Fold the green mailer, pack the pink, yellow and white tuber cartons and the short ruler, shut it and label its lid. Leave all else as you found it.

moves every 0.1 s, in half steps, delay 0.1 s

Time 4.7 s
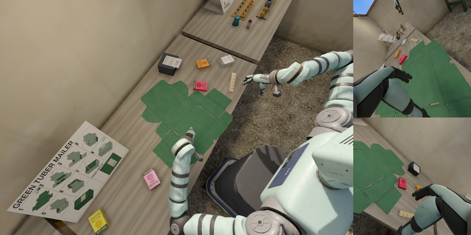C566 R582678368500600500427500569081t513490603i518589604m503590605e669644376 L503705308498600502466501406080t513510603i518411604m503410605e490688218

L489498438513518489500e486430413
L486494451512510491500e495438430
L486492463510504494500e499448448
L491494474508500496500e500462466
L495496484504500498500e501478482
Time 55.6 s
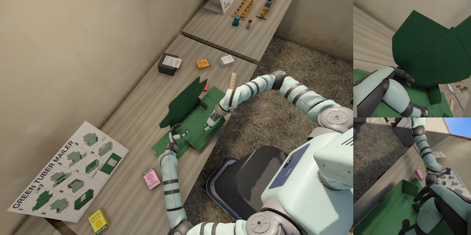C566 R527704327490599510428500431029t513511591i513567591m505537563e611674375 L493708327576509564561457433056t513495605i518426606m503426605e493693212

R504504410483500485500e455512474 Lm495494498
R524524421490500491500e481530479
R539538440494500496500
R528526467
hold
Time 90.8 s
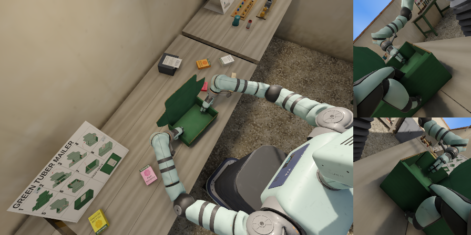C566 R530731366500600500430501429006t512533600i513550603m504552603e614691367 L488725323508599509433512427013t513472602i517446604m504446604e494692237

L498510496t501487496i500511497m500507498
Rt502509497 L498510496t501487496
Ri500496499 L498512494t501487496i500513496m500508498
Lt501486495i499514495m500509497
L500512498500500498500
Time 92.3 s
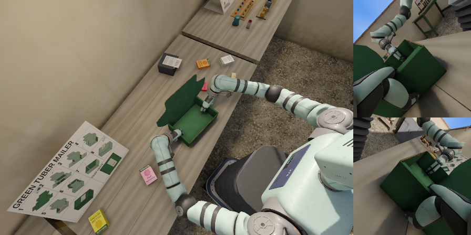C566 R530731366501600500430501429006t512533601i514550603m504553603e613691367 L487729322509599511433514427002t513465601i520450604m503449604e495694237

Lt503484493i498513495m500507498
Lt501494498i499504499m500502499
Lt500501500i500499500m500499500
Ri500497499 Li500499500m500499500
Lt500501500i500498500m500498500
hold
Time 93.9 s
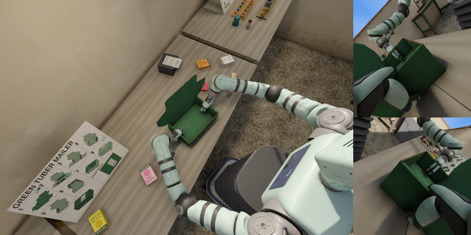C566 R530731366501600501430501429006t512533601i514550603m504553603e613691367 L487730322506599508433510427008t513469601i520448604m503446604e495693238

L506508502
Rt503509496 L506506502t500498500
Ri500497499 L504506502
hold
L504506500498500500500
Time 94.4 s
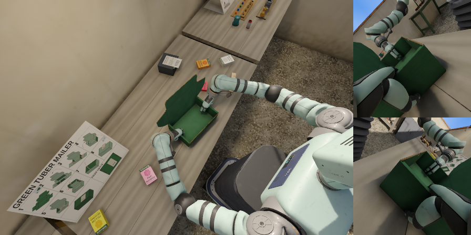C566 R530731366500600501430501429006t513533601i514550603m504553603e614691367 L488730322505600506432507427009t513469601i520448604m503446604e495693238

Rt502508497 Lt501496499
L502502500
Rt502507497i500498499m500501500 Lt501498499i500498500m500498500
R502500500t502495500i500507501m500508501 L502502500t500509502i500490501m500491501
R502494500t502484502i500517501m500512501 L502500500t500521503i499484501m500485501
R502494498t502472503i502525501m500517502 Lt501531502i499480501m500482501
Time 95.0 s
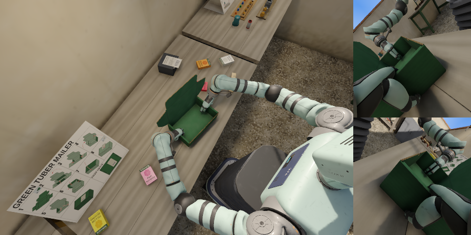C566 R530731366501600501430501429009t513532601i514552603m504555604e614691367 L488730322504600505432506427013t513470602i520445604m503444604e495693238

R502496498t500472503i502523501m500519501 Lt500527501i498480500m500481500
Rt498476502i501518501m500517501 L502498498t500520500i499485500m500482500
Rt498485501i502510501m500515500 Li499490500
Rt498491500i502506500 Li499493500
R502494498 L502494498
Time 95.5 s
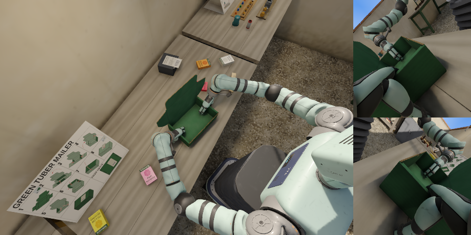C566 R530731366501600500430501429072t513497605i516582606m504580606e614691367 L488730322504600505432506427074t513505605i518419606m503417605e495693238

R502474498496502504500 L502474498
R500448496492502506500 L502448498498500502500
R502422496494500506500 L502422498
R502406498 L502408500
R502412498498500500500 L502412500
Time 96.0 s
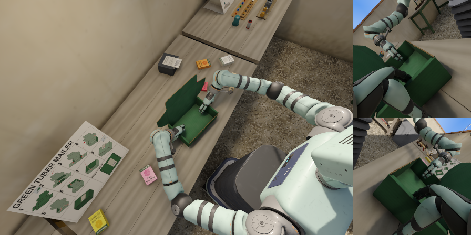C566 R529720366497600497429496429079t512494605i518585605m504585605e616687370 L488720322503600504432505426078t513506604i517415605m503415605e492688237

R506430502498504498500 L498428494500498498500
R531456520500522498500 L484454469500478498500
R558476537500542498500 L471476441498456500500
R572484542500552498500 L464486428498448500500
R572486542500554498500 L464486426498446500500
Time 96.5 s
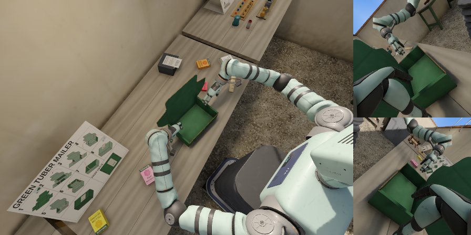C566 R536704370497600497418496442079t512494605i518585605m504585605e625680376 L484704316503600503446504416078t513506604i517415605m503415605e486681228

R570488545500552496500 L462488428496446500500e502494418
R570488547500552496500 L460488428496448500500
R570488547500552496500 L460488430496448500500
R570488547502552496500e574476494 L462488430496446500500
R570488545502552498500 L462486428498446500500
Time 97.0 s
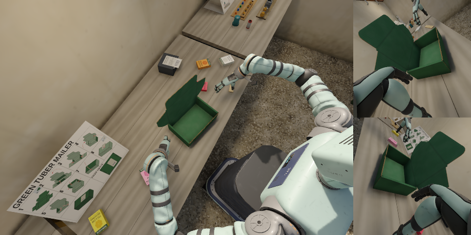C566 R556701383499600499400499490079t512494605i518585605m504585605e650674378 L473701296501600502495502400078t513506604i517415605m503415605e486677204

R566488541500548498500 L467488432498452500500
R541492526500530498500 L480492459498470500500
hold
R500498502 L498498500
R500498500
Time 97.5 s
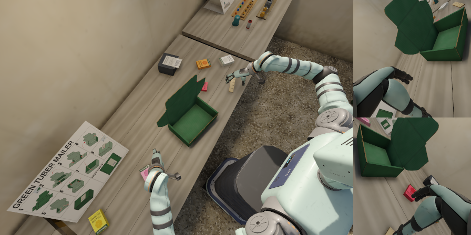C566 R569699391500600499403500524079t512494605i518585605m504585605e663668376 L466699283500600501529501404078t513506604i517415605m503415605e489671191

hold
hold
R504496496
R506496498 L502498496
hold
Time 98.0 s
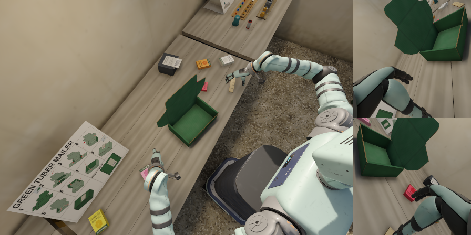C566 R569699391500600499403500523079t512494605i518585605m504585605e663668376 L466699283500600500529500404078t513506604i517415605m503415605e489671190

R502498498
hold
hold
B500499500
B502491499
B505478497
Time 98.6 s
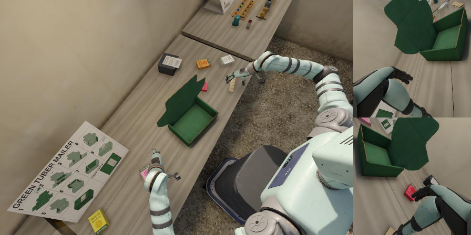C566 R569699391500600500403500523079t512494605i518585605m504585605e663668376 L466699283500600501529500404078t513506604i517415605m503415605e489671190

B507464496
L511494511498500502500 B509454495
B510446494
R506498502500500500500 B511443493
L500496496 B511445493
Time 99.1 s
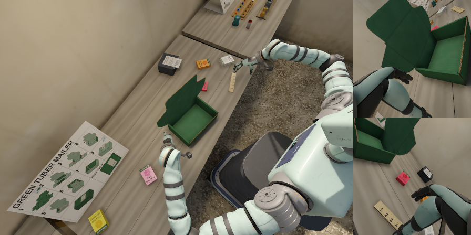C566 R585699413500600499403500525079t512494605i518585605m504585605e677668393 L480699306500600500527500404078t513506604i517415605m503415605e499671210

B509451494
R496494492 B507460495
B506473497
B503487498
hold
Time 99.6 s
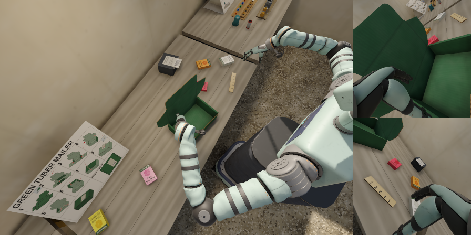C566 R600699432500600499404500527079t512494605i518585605m504585605e692668412 L493699328499600500525500403078t513506604i517415605m503415605e512671233

hold
hold
hold
hold
hold
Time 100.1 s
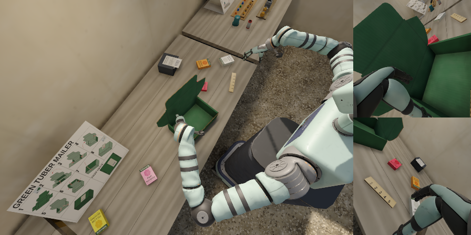C566 R600699432500600500404500527079t512494605i518585605m504585605e693668413 L492699327500600500525500403078t513506604i517415605m503415605e512671234

hold
hold
hold
L480500465500472500500
L459504434500442500500
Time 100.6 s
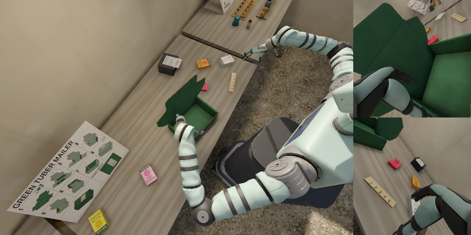C566 R600699432500600500404500527079t512494605i518585605m504585605e693668413 L492699326500600500528500404078t513506604i517415605m503415605e512671234

L452506422500434500500
L452506422500432500500e520476455
L452506422498432500500e518478461
L450506422498432502500e514476469
L450506424498432502500
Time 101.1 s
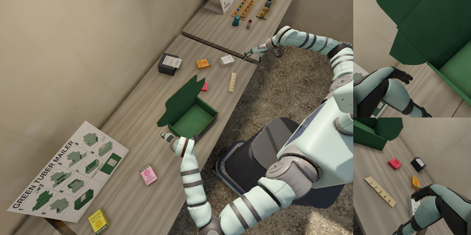C566 R600699432500600500404500527079t512494605i518585605m504585605e693668413 L478701305501600501580500440078t513506604i517415605m503415605e517663220

L450506422498432500500
L452506420498432500500
L452504420498432502500
L450506422498432502500
L450506422498432500500
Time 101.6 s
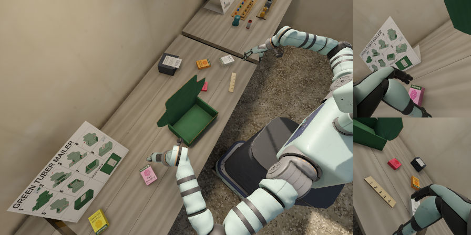C566 R600699432500600500404500527079t512494605i518585605m504585605e693668413 L464704284500600501600500500078t513506604i517415605m503415605e519656215

L448512426498432500500
L445522435498434502500
L446544467498452502500
L452558500498474500500
L473540511498488500500
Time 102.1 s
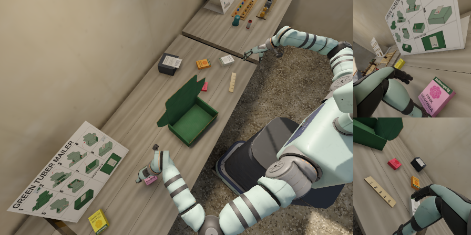C566 R600699432500600500404500527079t512494605i518585605m504585605e693668413 L449712270500600500586499551078t513506604i517415605m503415605e516661221

L494512506
hold
hold
hold
hold
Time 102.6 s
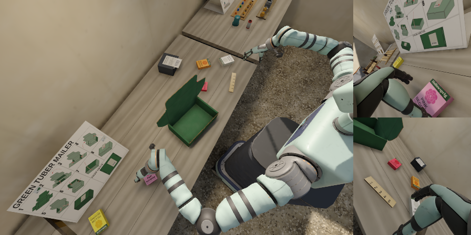C566 R600699432500600500404500527079t512494605i518585605m504585605e693668413 L447716271500600500584500554078t513506604i517415605m503415605e515666226

L498500502
hold
hold
L502496500
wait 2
L502522498
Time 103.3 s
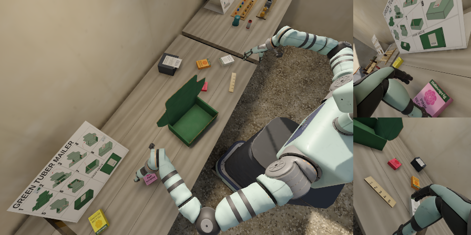C566 R600699432500600500404500527079t512494605i518585605m504585605e693668413 L446716271500600500584500554078t513506604i517415605m503415605e514667226

L500544496500502500500
L500550496
L502546496
L504538498
L502528498
